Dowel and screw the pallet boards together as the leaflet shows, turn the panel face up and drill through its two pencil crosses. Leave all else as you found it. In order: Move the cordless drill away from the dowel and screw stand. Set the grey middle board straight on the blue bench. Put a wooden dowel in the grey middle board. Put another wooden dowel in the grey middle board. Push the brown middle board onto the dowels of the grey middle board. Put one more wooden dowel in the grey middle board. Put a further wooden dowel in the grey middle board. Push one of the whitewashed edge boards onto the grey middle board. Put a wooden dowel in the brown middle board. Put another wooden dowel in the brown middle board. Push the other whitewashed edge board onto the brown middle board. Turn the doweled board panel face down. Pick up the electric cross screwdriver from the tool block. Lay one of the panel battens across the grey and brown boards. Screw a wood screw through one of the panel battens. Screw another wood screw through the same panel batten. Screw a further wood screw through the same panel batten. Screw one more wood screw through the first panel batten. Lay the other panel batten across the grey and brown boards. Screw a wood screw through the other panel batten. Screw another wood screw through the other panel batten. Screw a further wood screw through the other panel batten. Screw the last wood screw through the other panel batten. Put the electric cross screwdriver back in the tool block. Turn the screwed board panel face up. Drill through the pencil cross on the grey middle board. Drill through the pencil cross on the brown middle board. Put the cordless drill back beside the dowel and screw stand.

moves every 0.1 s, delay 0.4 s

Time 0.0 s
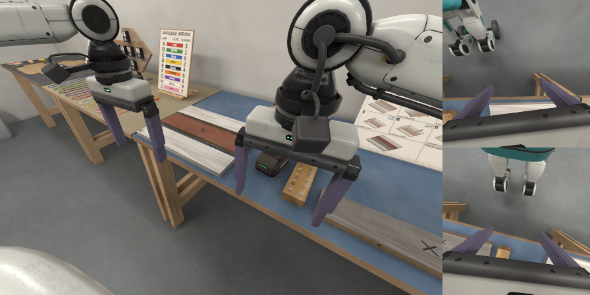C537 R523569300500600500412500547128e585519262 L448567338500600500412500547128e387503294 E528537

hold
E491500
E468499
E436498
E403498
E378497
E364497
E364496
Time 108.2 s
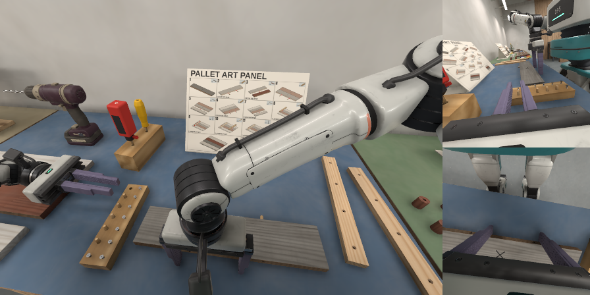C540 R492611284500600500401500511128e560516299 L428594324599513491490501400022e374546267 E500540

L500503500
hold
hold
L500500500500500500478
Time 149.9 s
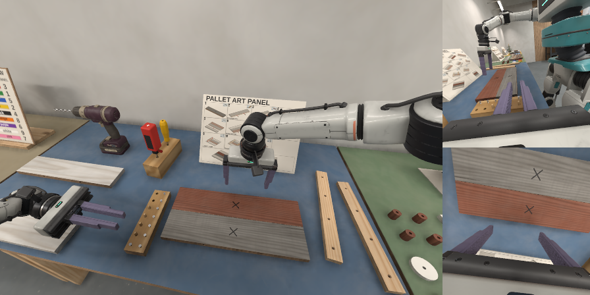C540 R521625351502599514401500514128e575530300 L430614311598514486486500401022e373561259 E500540

hold
R499514502 L499511500
R498527503 L498521499
R499529502 L499523499
R500523501 L500518500
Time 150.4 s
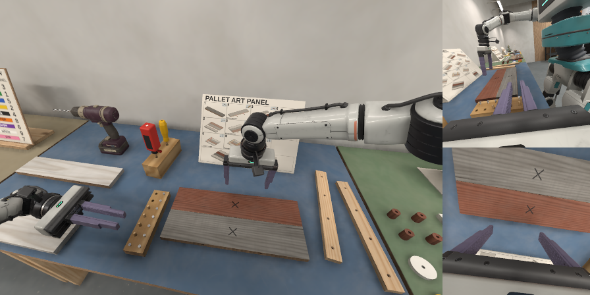C540 R521625351502599514401500514128e576530299 L430614311598514486486500401022e373561259 E500540

R500518498 L500510500
R499514497
R499508498
hold
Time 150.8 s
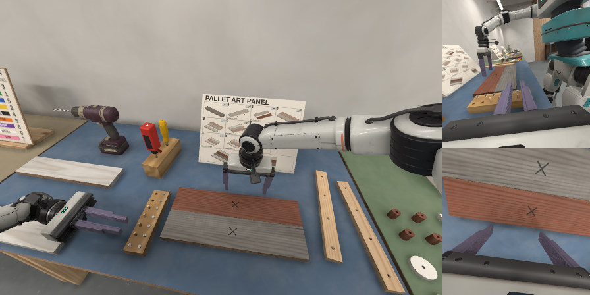C540 R521636352502599514401500514128e573536300 L430622310598513486486500401022e376566261 E500540

hold
hold
hold
L507507499
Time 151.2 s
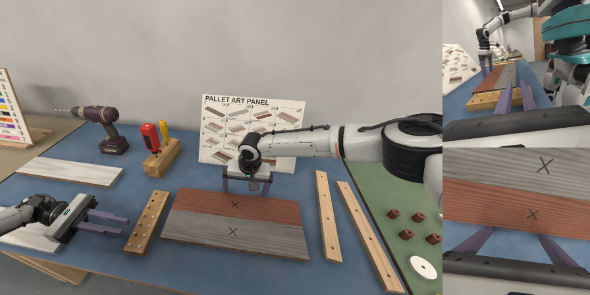C540 R520640351501599514401499514128e572540300 L430623311598514486486500401022e378568263 E500540

L513514499
L513515499
L508512499501500501500
L504510499
L501507500500500500500
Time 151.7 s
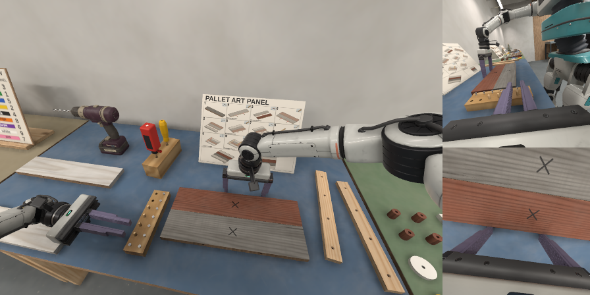C540 R521641351501599515401499514128e573540300 L432626310598514486486500401022e378568263 E500540

L500504500
hold
hold
L500499500500500500478
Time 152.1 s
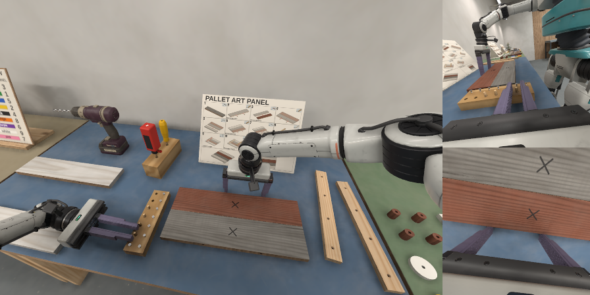C540 R521641351501599515401499514128e573540300 L435631310598514486486501401022e381571264 E500540

hold
hold
hold
hold
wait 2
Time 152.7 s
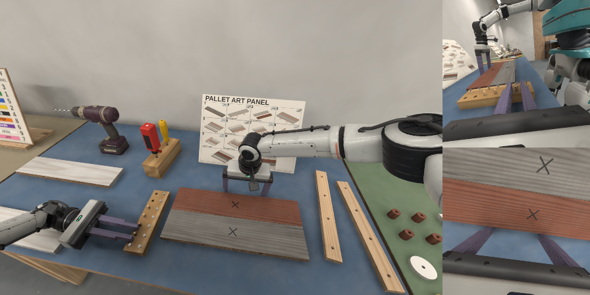C540 R521641351501599515401499514128e572540300 L435631310598514486486500401022e382572264 E500540

hold
L500494500
L500486500
L501478500
L502473499502501501500
L509480496505504504500
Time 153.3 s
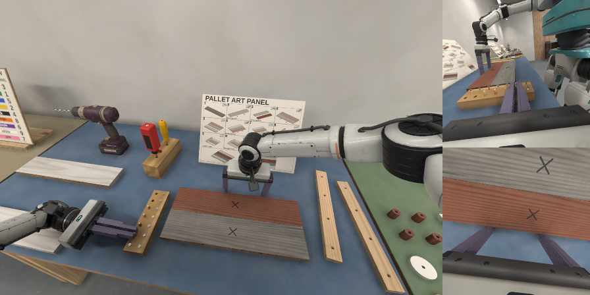C540 R521641351501599515401499514128e572540300 L435631310598514486486500401006e382572264 E500540

L517490493509508507500e491481498
L521496491511510508500
L521499491511510509500
L521500491511510510500
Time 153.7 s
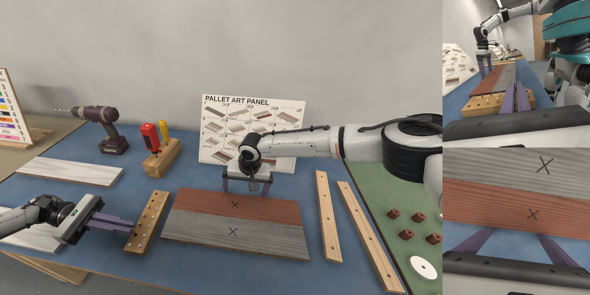C540 R521641351502599514401500514128e572540300 L435622310598515486485501401006e376566260 E500540

L521499492512511510500
L522499492512511509500
L522500492511510509500
L522500493511510509500
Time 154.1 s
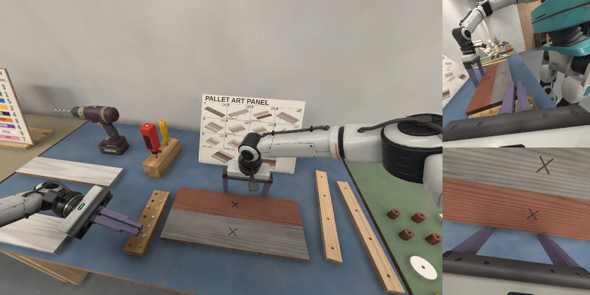C540 R520641351502599514401500514128e572540300 L443620307593527477473512404006e373559260 E500540

L522500494511510509500
L523500494511510509500
L524500494512511509500e506490514
L524501494512511509500
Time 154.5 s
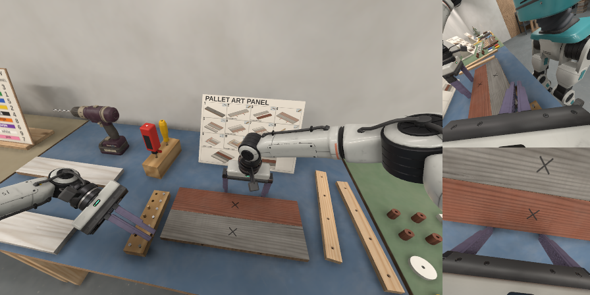C540 R521641351502599514401500514128e572540300 L454620302582548469454524415006e372555261 E500540

L525501495511510509500
L526502496511510509500
L526503496512511508500
L526503496512511508500
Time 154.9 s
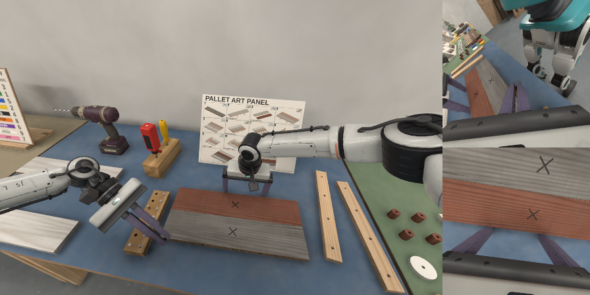C540 R521641351502599515401500514128e572540300 L464620300569564466437531429006e374551266 E500540

L526504497512510509500
L525504497512510509500
L524504496512510508500e528490524
L523503495512510508500e529487523
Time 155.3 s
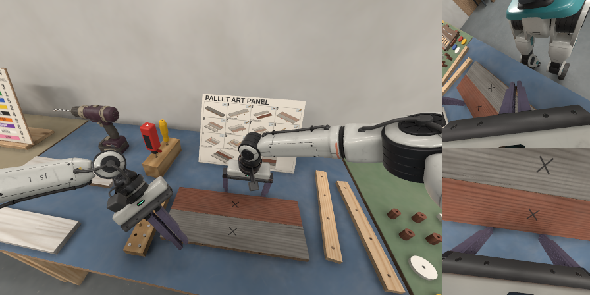C540 R521640351502599514401500514128e572540300 L475621298554578469422532446006e381548275 E500540

L522503496512510508500
L521503496511511509500
L521502495511511509500
L521502495512510509500
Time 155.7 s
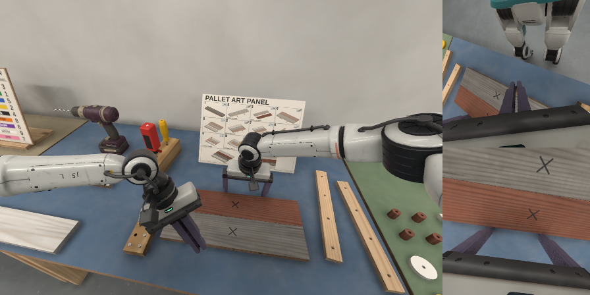C540 R521641351502599514401500514128e572540300 L487623296538590477411529466006e392545286 E500540

L520502495512510509500
L520502495512511508500
L520501496512510508500
L519502496511509508500
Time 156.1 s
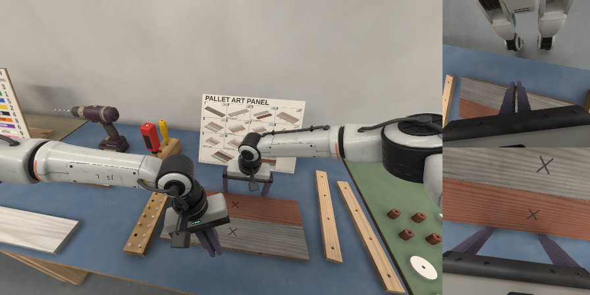C540 R521641351502599514401500514128e572540300 L496624294523597489403521486006e408540296 E500540

L517504496509509507500
L511510497506506505500
L504513499503502502500
L501509500501501500500
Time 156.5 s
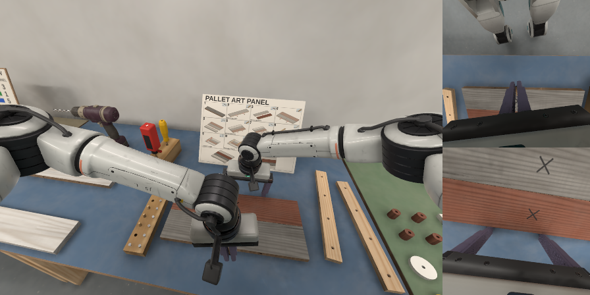C540 R521641351502599514401500514128e572540300 L504625292511599502401511502006e428536301 E500540

hold
hold
hold
hold
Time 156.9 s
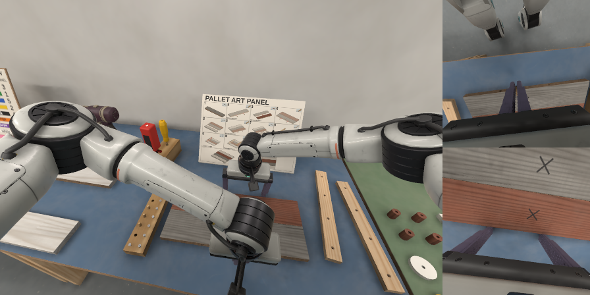C540 R520641351502599514401500514128e572540300 L510629291502599514401500513006e441537302 E500540

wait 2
L513507499
L526513498
L530515497
L527514497
L520512498
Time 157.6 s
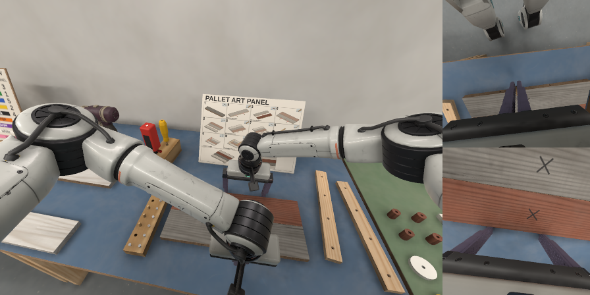C540 R521641351502599514401500514128e572540300 L510629291502599514401500514006e441537302 E500540

L513510499
L506509499
L502508499
L500506500
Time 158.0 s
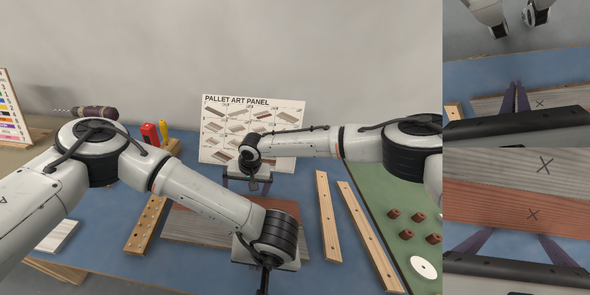C540 R521641351502599514401500514128e572540300 L522636290502599514401500514006e453542300 E500540

L500503500
L500501502
L501500503
R500500498 L501500504
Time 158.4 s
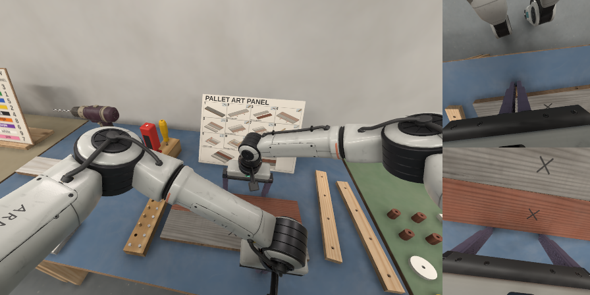C540 R521641351502599514401500514128e572540300 L525640289502599514401500514006e457545299 E500540

L501500505
R500500497 L500500505
R500501496499499500500 L500500505501500500500
R499501495 L501500506
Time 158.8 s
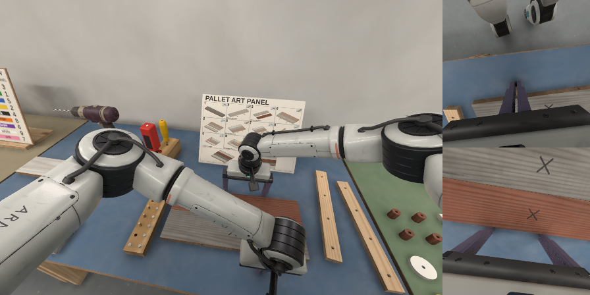C540 R521641351502599514401500514128e572540300 L525641290502599514401500514006e457546299 E500540

R499501493498499500500e498498501 L501500507502500500500
hold
hold
L500501506
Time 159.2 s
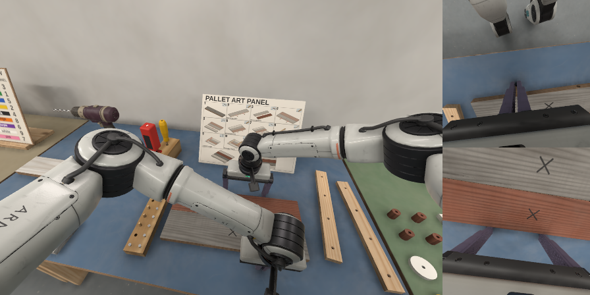C540 R521641351502599515401499514128e573540300 L526641292502599514401500514006e456546299 E500540

hold
hold
R499501495 L500501505501500500510
R500501496499500499500 L500500504501500500509
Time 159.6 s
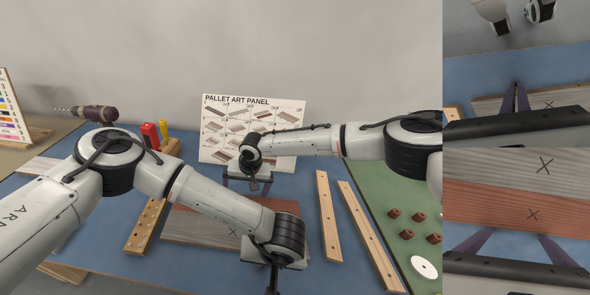C540 R521640351501599515401499514128e573539300 L526640292502599514401500514006e457546299 E500540

R500501498 L500499503
R500501499 L499499501500499500500
L499499498497499501500
L499500493493500501500
L498501492492500501500
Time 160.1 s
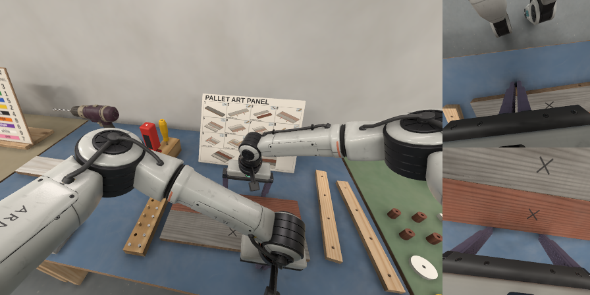C540 R520640351502599515401500514128e572538300 L526640292502599513401500515006e456546299 E500540

L498501492492500501500
L499501494495500500500
L500500498498500500500
L500500500
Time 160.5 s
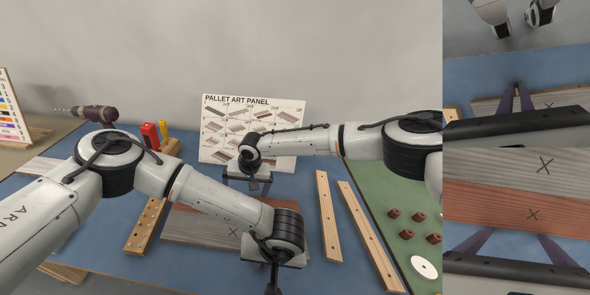C540 R521640351502599514401500514128e572539300 L526640291501600508401500514015e456547299 E500540

L500500500500500500485
hold
L500500500
hold
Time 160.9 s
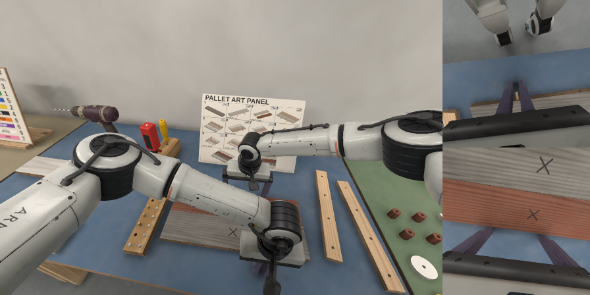C540 R521640351502599514401500514128e572539300 L525640289500600500401500514015e455548299 E500540

hold
hold
hold
hold
